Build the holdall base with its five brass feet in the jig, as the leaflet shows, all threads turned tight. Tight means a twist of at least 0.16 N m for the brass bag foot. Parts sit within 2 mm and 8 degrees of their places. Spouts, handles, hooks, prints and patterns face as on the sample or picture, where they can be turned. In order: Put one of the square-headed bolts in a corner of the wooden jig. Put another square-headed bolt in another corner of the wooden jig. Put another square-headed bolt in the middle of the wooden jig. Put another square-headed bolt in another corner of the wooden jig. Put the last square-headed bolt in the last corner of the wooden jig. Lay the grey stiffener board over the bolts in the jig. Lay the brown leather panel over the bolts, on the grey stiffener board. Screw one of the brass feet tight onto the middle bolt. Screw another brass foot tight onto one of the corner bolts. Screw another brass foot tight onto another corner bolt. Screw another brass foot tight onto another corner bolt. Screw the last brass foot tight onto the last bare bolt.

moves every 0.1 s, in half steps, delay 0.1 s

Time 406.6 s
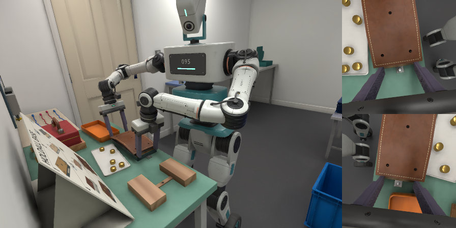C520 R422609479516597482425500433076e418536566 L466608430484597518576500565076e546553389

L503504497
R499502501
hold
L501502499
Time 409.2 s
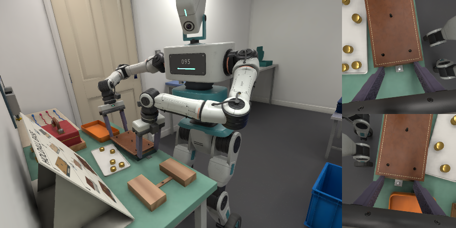C520 R422608480516597482426500433076e418535567 L467609429484597518575500566077e547553389

R501462458506484511500
R502476433513482515475
R503492415518482519500
R504500405516482518500
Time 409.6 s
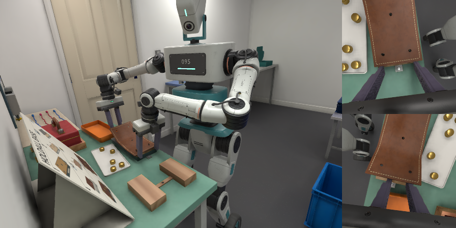C520 R422601472511599488433498425036e414542554 L467609429484597518575500566076e547553389

R504500405513482515500
R507506411510480510500
R506506418506482505500e505498404
R504502438502486504500e502484436
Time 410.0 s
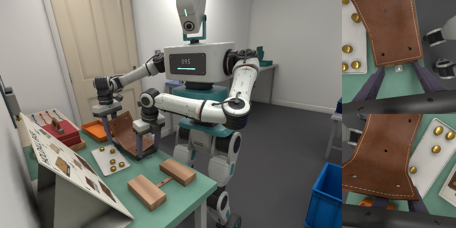C520 R423601452502600499444500417034e413550526 L467609429484597518575500566076e547553389

R501500458500488503500e502486460 L499502501500502500500
R501502479
hold
R499500499
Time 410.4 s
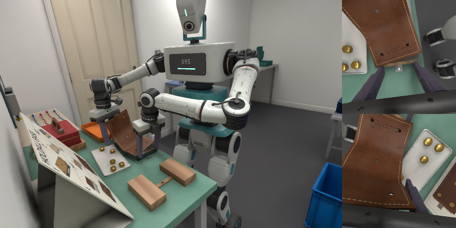C520 R424601442501600500452501412034e413547515 L467609429484597518575500566076e547553389

R499500499499500501500
R499500501499500501540
R499502507500504500540
R498502514499506499540
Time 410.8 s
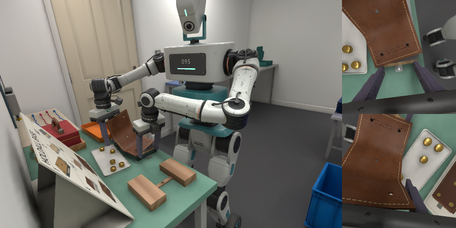C520 R423601442500600499451500413034e413547516 L467609429484597518575500566076e547553389

R496502519499508499540
R498502520499508499523
R498502520499508499500
R496502519499508499500
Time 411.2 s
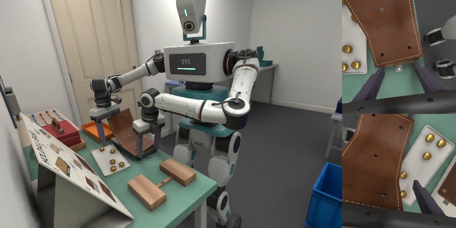C520 R423601446502600498447499415075e413548520 L467609429484597518575500566076e547553389

R496502519500508497500
R496502519500508497500
R496502519499508499500
R499502518499508499500
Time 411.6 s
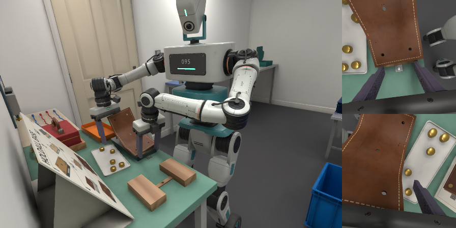C520 R422601451504600497442500419076e412547526 L467609429484597518575500566076e547553389

R498502520499508499500
R498502520499508499500
R495502520499508499500
R498502520498508496500
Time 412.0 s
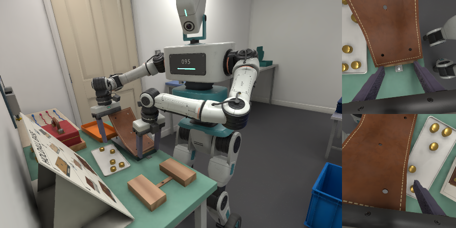C520 R422602455505600495437499422076e412547531 L467609429484597518575500566076e547553389

R498502520498510496500
R496502521499510499500
R498502520497508497500
R496502521497508497500
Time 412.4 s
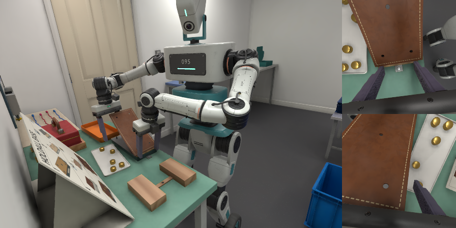C520 R421602459507599493432499427076e412546538 L467609429484597518575500566076e547553389

R496502521497508497500
R498502520498508496500
R498502520498508496500
R498502517499508499500
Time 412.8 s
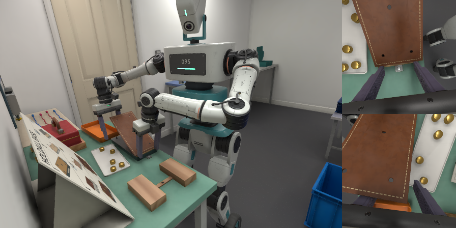C520 R421602464509599490428500431076e413545544 L467609429484597518575500566076e547553389

R498502511
R499500504500502500500
R500500500
hold
hold
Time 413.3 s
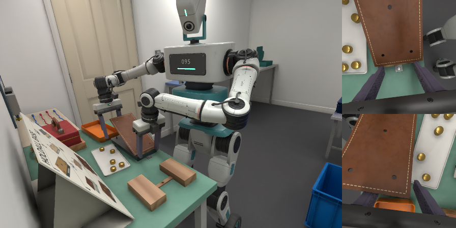C520 R421603466509599489425500433076e413544548 L467609429484597518576500566076e547553389

R497500497 L497502500
R494500495 L496502499
R493500493 L494502497
R493502493 L493502496
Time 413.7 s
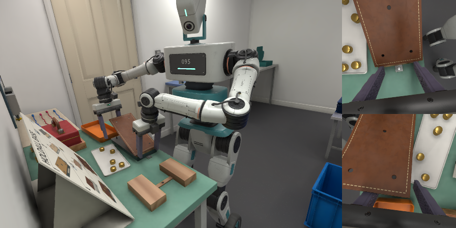C520 R420602465509599489426500433076e413544547 L467609429484597518576500565076e547553389

hold
hold
hold
R496504502499500499500
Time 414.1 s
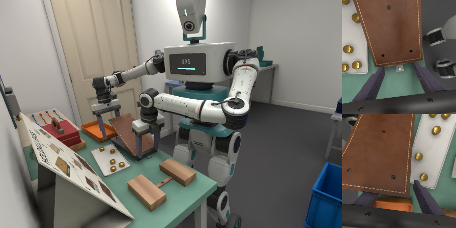C520 R419603465509599489426500433076e413544547 L467609429484597518576500565076e546553389

R493508504497500497500 L496502502
R490510507497500497500
R492510509497500497500
R492510509496500496500
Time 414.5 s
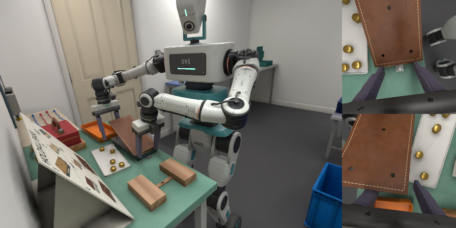C520 R418604466511599487426499433076e413544549 L467609429484597518576500566076e546553389

R490508507
R492508506497500497500
R493508507497502497500
R493508507497500497500
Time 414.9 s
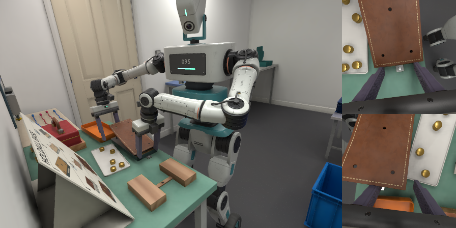C520 R416606467513598485426499433076e414543552 L467609429484597518576500566076e546553389

R493506507497500497500
R493506507497500497500 L497502500
R493506507
R493506504499500499500
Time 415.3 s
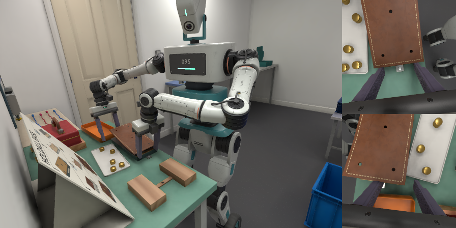C520 R415607469515597482426499433076e415542555 L466609429484597518576500565076e546553389

R493504504497500497500
R496504504
hold
hold
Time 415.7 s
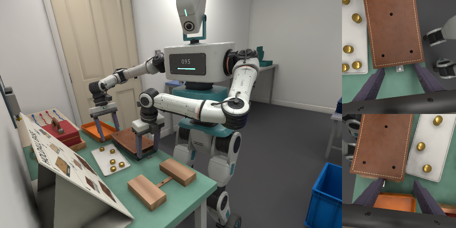C520 R414608470516597481426499433076e415541557 L466609429484597518576500565076e546553389

hold
R497500500 L494502500
R494500500 L493502502
R494500500 L492502503
R494500500 L492502503
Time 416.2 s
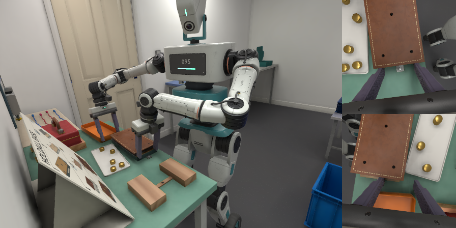C520 R414608470516597481426499433076e415541557 L466609429484597518575500566076e546553389

hold
hold
hold
hold
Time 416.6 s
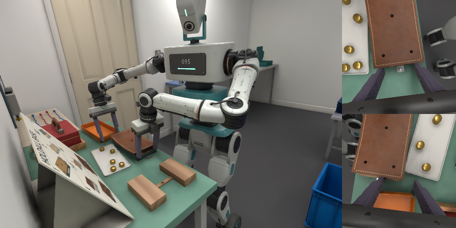C520 R413608470516597481426499433076e415541557 L466609429484597518575500566076e545553389

R497502500
R496502502
R497502503 L497502503
R497502503 L499502501
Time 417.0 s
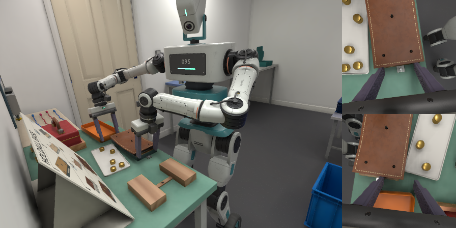C520 R413608470516597481426499433076e415541557 L466609429484597518575500566076e545553389

L500502500
R499502501
R499502501 L501502499
R499502501
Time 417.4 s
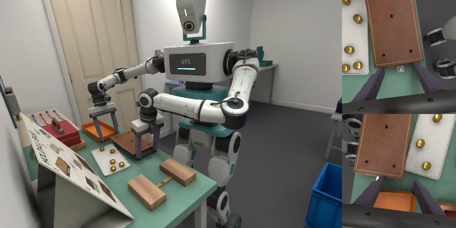C520 R412609471516597481426499433076e415541557 L466609429484597518576500565076e546553389

R499502501 L503502497
hold
hold
hold
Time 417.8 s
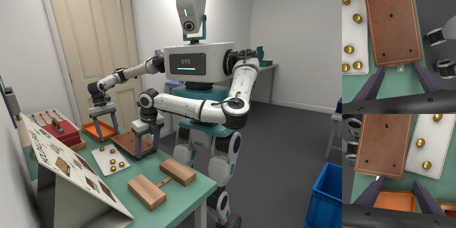C520 R412609471516597481426499433076e415541558 L466609429484597518576500565076e546553389

R497496503 L504494496
R495486506 L507484493
R493466504501496501500 L510460490503498503500
R498452496503492503460 L514444485506494505500
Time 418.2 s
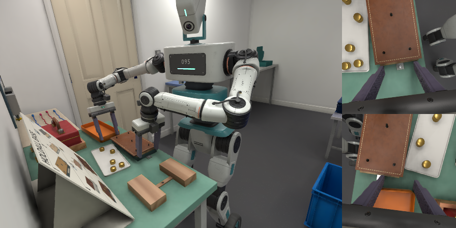C520 R411607472516597481426499433076e415540558 L467606428484597519576500565076e547552388

R514462464509490511460 L529456467512488514500
R530484432518488519460 L545478449516484521500
R538498415521486522500 L555492442521482525500
R535502415516486518472 L555494442521480525500
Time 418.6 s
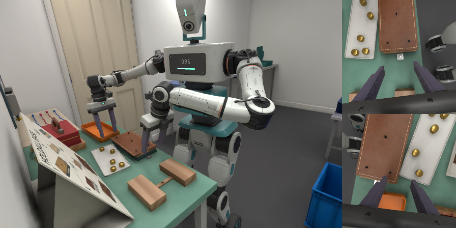C520 R415600462508599491432499427051e412543546 L475598419471592525569502572076e561552383

R533504421510486512500 L553494443521480525500
R532504428507486507500 L552494442521482525500
R524504445504488504500 L550494443519482523500
R514502464500490503500 L546496448518484522500
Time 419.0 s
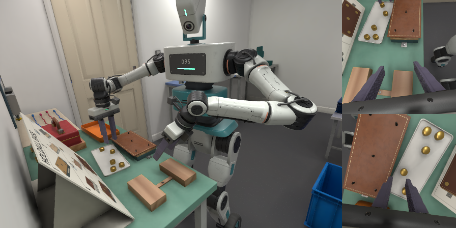C520 R422601445501600500440500420034e413548521 L486597406450580533557502582076e591554383

R508502483 L535496459513488515500
L523496472509490511500
L509498487
hold
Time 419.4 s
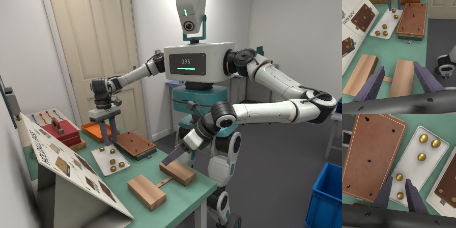C520 R423601442500600500442500418034e414548515 L493596398438571535549500587076e608551387

hold
hold
R499512499
R496526499501500499500
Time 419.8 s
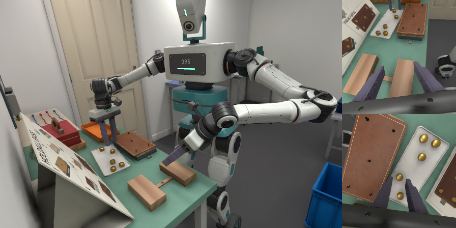C520 R423601442500600499442499418034e414548516 L493596398438571535549500587076e608551388

R496538499
R499540499 L500500500
R500536500
R500528500
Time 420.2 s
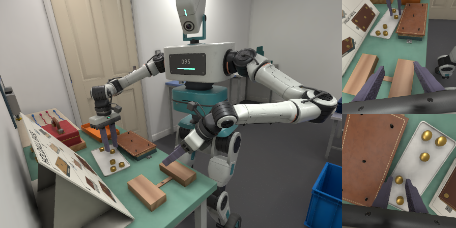C520 R423609442500600500442501418034e415551516 L493596398438571535550500587076e608551388

R500518500
hold
hold
R500500500500500500466
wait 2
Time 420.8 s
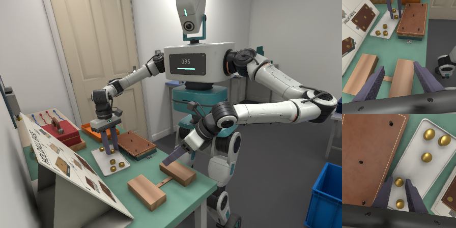C520 R423612442500600500443500418034e415552516 L493596398438571535550500587076e608551388

hold
hold
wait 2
R500494500
R500488500
